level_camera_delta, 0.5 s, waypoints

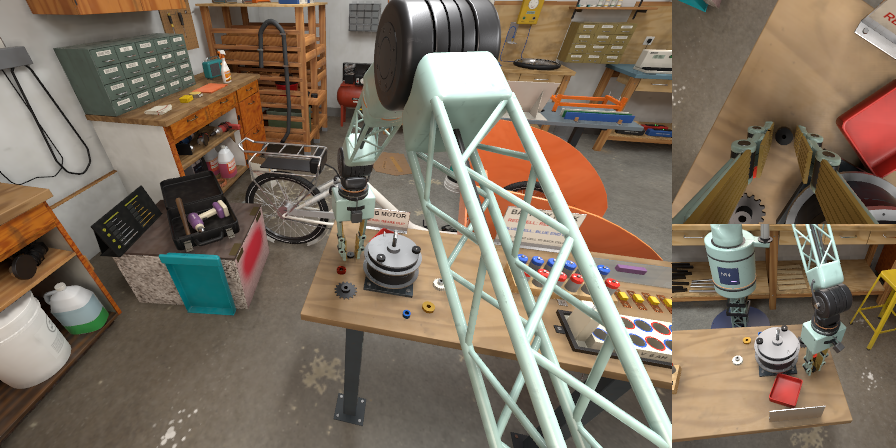R 51 707 774, 0 100 0, 98 0 18, 34. Base. Camera 732, 0 60 80, 100 0 0

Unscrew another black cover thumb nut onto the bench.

R500460500500500500507 B500499500
